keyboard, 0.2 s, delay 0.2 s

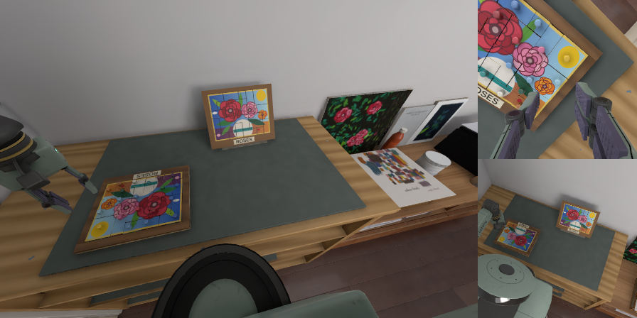R -395 343 198, 0 100 0, -64 0 -77, 46. Base. Camera 466, 0 73 68, 100 0 0

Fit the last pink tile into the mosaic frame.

> z14
